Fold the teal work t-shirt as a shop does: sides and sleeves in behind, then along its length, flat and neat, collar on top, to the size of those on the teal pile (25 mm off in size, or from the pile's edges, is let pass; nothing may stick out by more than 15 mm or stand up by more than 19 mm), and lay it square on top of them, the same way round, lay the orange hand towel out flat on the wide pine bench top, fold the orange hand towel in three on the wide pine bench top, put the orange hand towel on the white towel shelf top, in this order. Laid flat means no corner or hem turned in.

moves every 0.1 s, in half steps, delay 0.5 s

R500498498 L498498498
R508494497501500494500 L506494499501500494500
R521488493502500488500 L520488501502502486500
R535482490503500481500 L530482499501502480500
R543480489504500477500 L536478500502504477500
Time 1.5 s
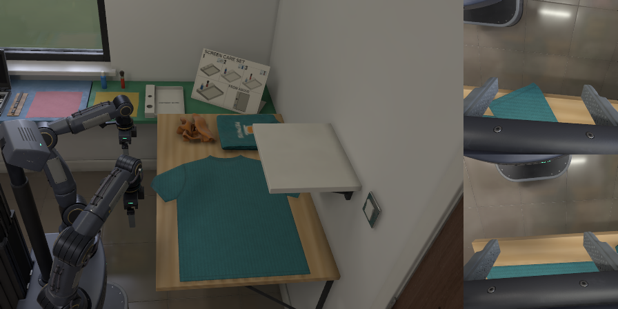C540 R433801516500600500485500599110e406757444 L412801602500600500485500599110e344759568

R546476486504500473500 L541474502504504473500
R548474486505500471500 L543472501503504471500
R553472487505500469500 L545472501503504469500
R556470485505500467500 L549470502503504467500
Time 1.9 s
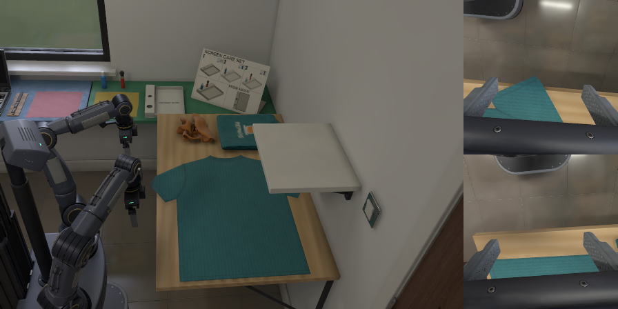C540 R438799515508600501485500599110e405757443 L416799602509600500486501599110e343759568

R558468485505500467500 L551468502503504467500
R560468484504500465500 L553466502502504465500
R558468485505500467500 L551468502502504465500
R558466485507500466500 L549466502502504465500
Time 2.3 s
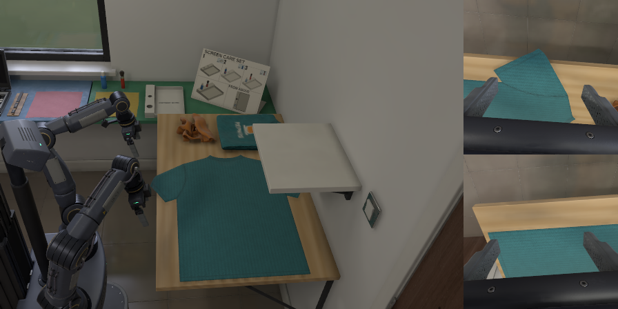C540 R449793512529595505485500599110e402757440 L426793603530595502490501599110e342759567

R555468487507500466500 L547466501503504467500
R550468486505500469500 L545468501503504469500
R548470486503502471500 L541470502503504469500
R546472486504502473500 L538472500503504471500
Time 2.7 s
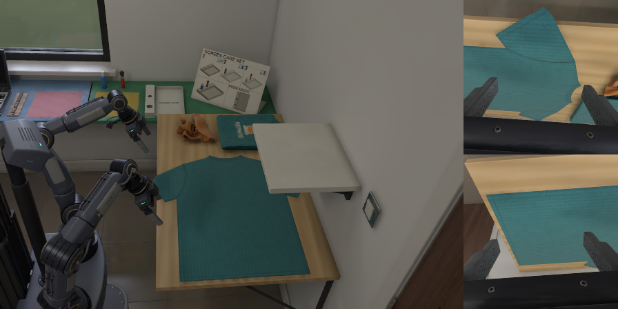C540 R462786509552585508485500599110e400757436 L438786604553585502493502600110e341760568

R539474490504500475500 L535474500502504475500
R535476490504500477500 L530478499501504480500
R523484492504500485500 L520484499502502486500
R509494494501500494500 L508492499501500492500
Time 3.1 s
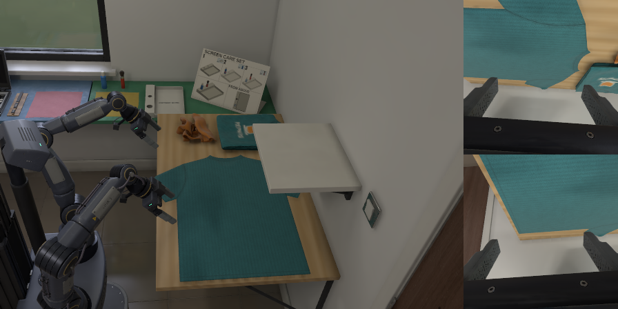C540 R474780506571570510485500599110e397757433 L448780604572570502497501600110e339760568

hold
hold
L498498498
hold
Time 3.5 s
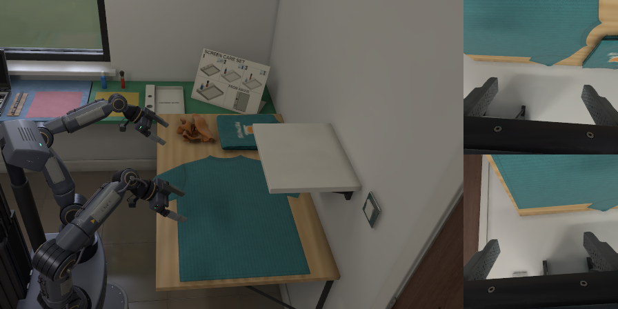C540 R482775505580558512485500599110e396757431 L455775605581558501499500600110e340761569

R498498498
L497496496
hold
R498498498
hold
R498498498500500500496 L498500498500500500496
R497508494500500502500 L498508498500500502500
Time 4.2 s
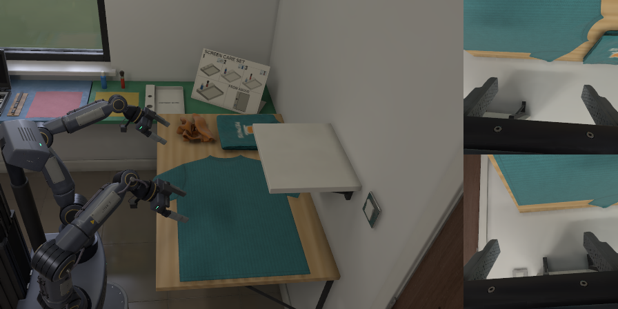C540 R482775505581558512486500599110e396757431 L455775604582557501499500600110e339761569

R498522490499500504491 L495522497501498506491
R502536486499500508500 L495536497499498508500
R501542484500500510494 L493542497500498510493
R501546482498500511500 L493544497500498512500
R501550480498500512493 L493548495500496512493
R501552480498500514500 L493552495498496512500
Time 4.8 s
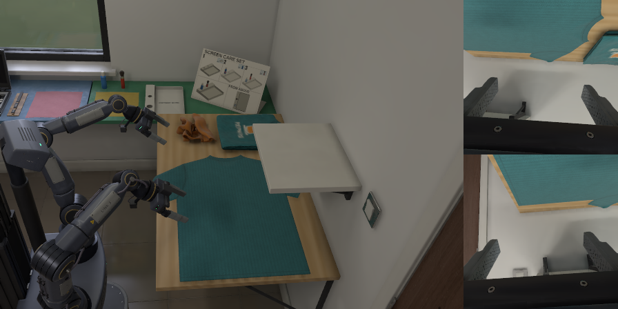C540 R482776504580558512486500599105e396757431 L454776604581558501499500600109e339761569

R501554480498502514493 L493554495498498512493
R501558480498502512500 L491558495498498514500
R500558478498500514493 L491558495500496514493
R500558476498500514500 L491560493501496516500
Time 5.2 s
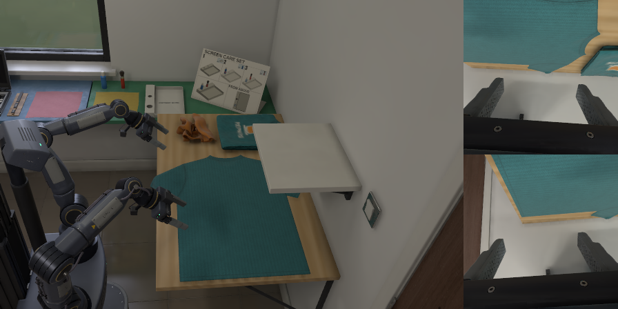C540 R483786501576564511485500599089e395757429 L453786604576565502497500600089e339761569

R500562478498500514493 L493560493499498516493
R500562478498500514500 L493562495499498516500
R500558478498500514493 L491560495498496514493
R500558478498500514500 L491558493500496514500
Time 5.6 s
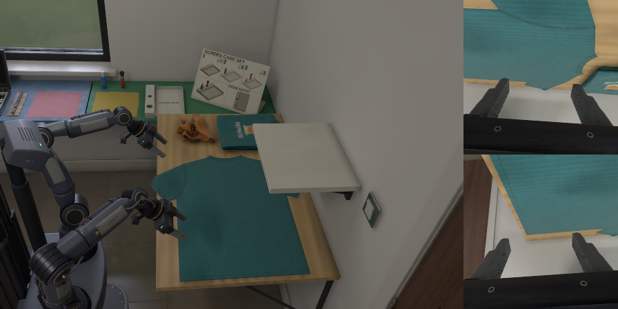C540 R483799496569572509486500599075e396757428 L452798603569572503495501600075e341760568

R498558478498502514494 L491556495500496514494
R499556480498502514500 L491556495498496514500
R501552480498500514495 L491552495498498512495
R501546482498500512500 L493546495500498510500
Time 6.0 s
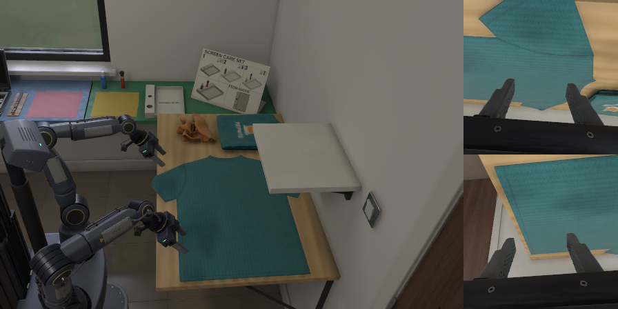C540 R484812491560580508486500599061e397758428 L451812602560580504492501600061e344759569

R499546482498500511496 L493544495500498512496
R499540484498500511500 L493540495500498510500
R500536486499500508500 L493534497499498508500
R499524492501500506500 L496524499499498506500
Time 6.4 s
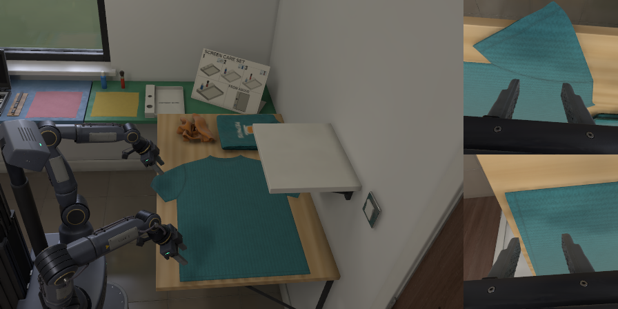C540 R484824487552585507487500599054e399758429 L449824601552585505490501599054e347759570

R497510494 L496510499
hold
hold
hold
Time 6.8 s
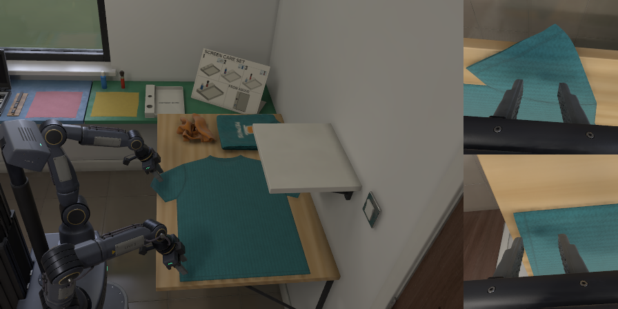C540 R484835483543590505487500599045e404759430 L448834600544590505488500599045e352758573

hold
R498502500 L498502498
R498506502 L498508498
R498510502 L498510500
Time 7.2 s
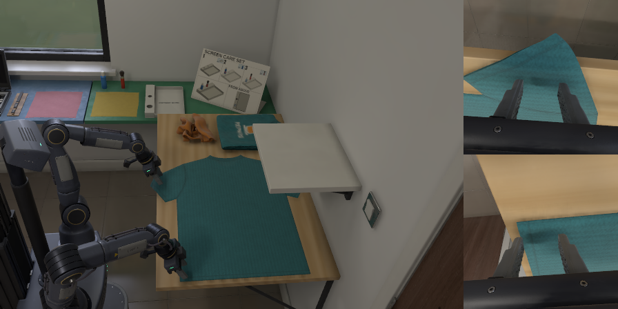C540 R484837483542591506487500599045e404759430 L448837600542591505487500599045e353758573

R498512502 L498512500
R498512502 L498512498
R496512503 L496512499
R496510503 L496510499
R498508502 L498508498
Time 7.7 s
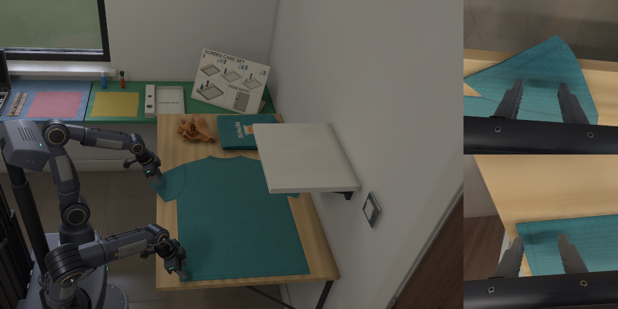C540 R484839483542591506487500599045e405759430 L448838600542591505487500599045e353758573

hold
hold
hold
hold
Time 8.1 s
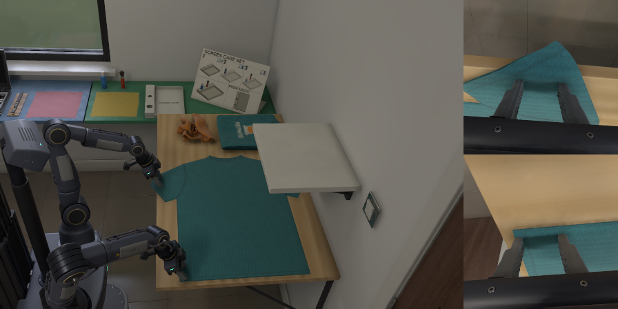C540 R484841484542591506487500599045e406759431 L447841600542591505487500599045e354758573

hold
R498502498500500500495 L498502498500500502495
R498502500
hold
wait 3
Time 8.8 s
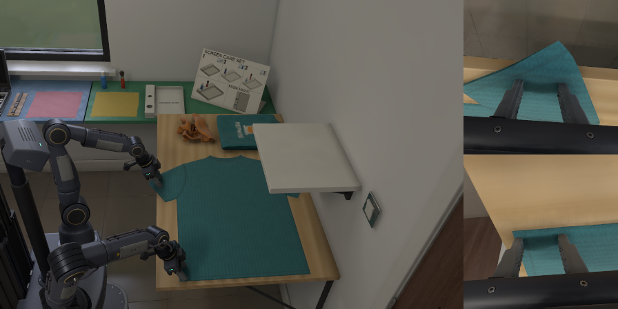C540 R484842484542591505487500599045e406759431 L447841600542590505487500599045e354758573

R498502500500500500495 L498502498500500500495
L499502496
R498502502500500502496 L499502496500500500495
L499502494
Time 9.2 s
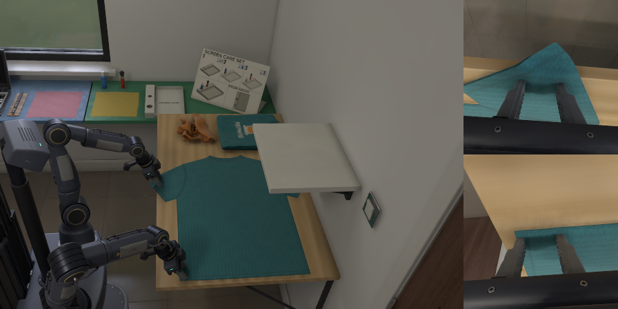C540 R484842484542590505487500599040e406759431 L447841600542591506487500599040e354758573

R498502502500500500495 L497502494500500500495
R499502504
R499502504500500500495 L499504496498500500496
R499502504
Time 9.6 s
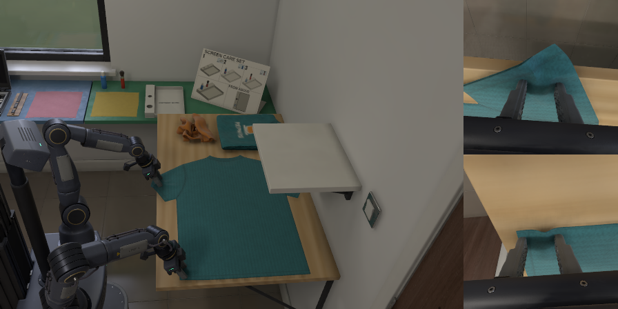C540 R484842484542590505487500599032e406759432 L447841600542591506487500599031e354758573

R497502505502500500495 L499502494500500502495
hold
R498502502500500502495 L499504494500500500495
R499502504
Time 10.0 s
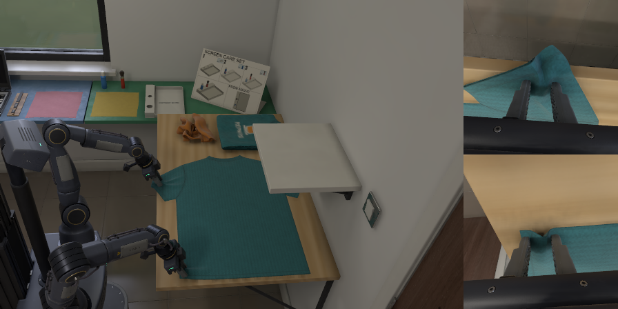C540 R484842485542591505487500599023e407759432 L447841599542590506487500599022e354758573

R497502505500500500493 L497502496498500500494
R497502507500500500493 L499502494498500502494
R497504507 L499504494
L499502492500500500500
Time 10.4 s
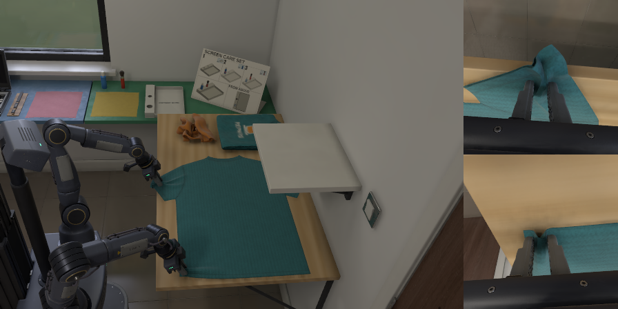C540 R484842486542590505487500599013e407759432 L447841599542591506487500599013e354758573

R499502504
hold
hold
hold
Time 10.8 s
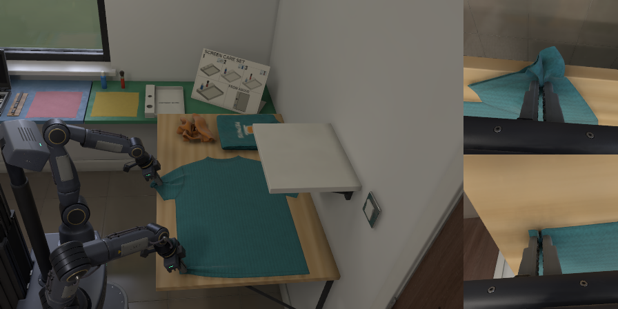C540 R484841487542591505487500599005e407759433 L448841598542591505487500599005e354758573

hold
R494496499 L495496497500500502500
R489490498500500502500 L491490497
R488484498501500504500 L488484498498500502500
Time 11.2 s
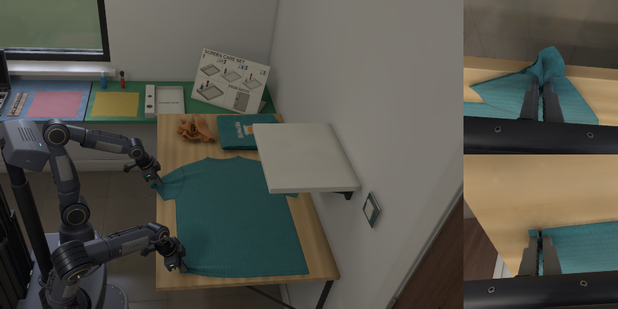C540 R484841488542591505487500599005e408759433 L448841597542590506487500599005e354758573

R488482498 L486482498499500504500
R483484497498500502500 L483482497
R479486495499500504500 L481484495501500504500
R477488496499500506500 L479488495499500504500
R477490496499500506500 L475490496499500506500
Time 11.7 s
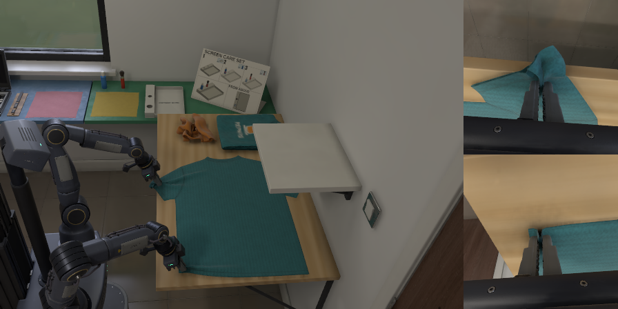C540 R482840488541591505487500599005e406759433 L446840597541591505487500599005e352758573

R473490496499500506500 L471490497499500506500
R469490497501500506500 L469490497499500506500
R463490496499500506500 L467490495499500506500
R461492494499500506500 L465492494499500506500
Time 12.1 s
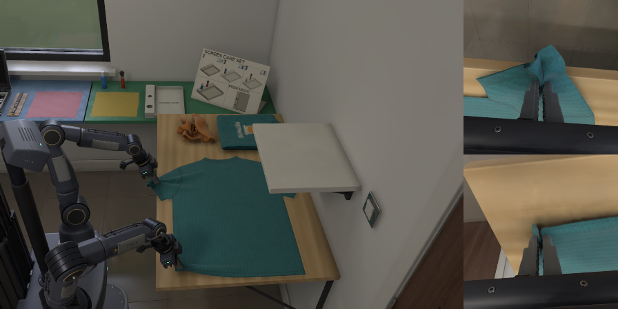C540 R478837487538593505488500599005e404759431 L443837596538592505487500599005e349759571

R460492492499500506500 L461492494499500506500
R458494493499500506500 L459494495499500506500
R454494493499500506500 L457494495499500506500
R452494494499500506500 L456494493499500508500
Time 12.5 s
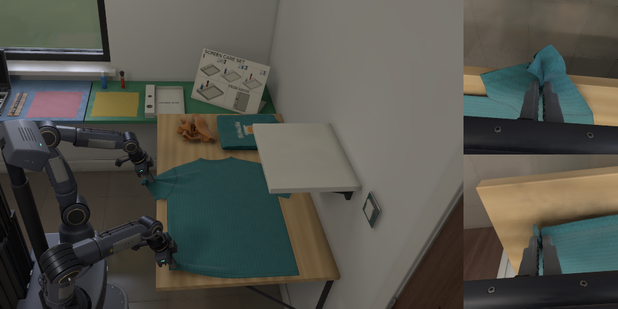C540 R472835486533594504487500599005e400758429 L436835596534594504487500599005e345759569

R452494494499500506500 L456494493
R454496493499500506500 L455496495501500506500
R452498494499500506500 L454496493499500506500
R454498493501500506500 L456498493499500506500e476506476
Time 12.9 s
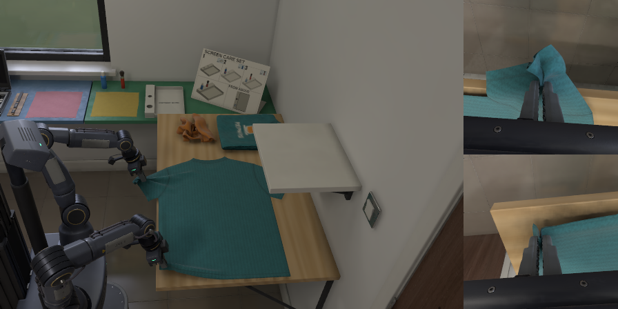C540 R463834485529596504488500599005e395758426 L427834595529596503487500599005e339760566

R454498493499500506500 L459498495499500506500
R457498495 L459498495
R461498494499500504500 L463500496501500504500
R467498495 L467500495501500504500
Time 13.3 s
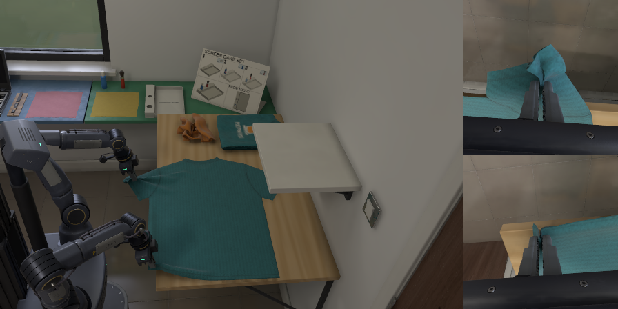C540 R453833484525597503488500599005e390758423 L418833593525597503487500599005e332762562

R479500497500500502500 L481498497
L494498499498500502500
hold
L500500500500500500500
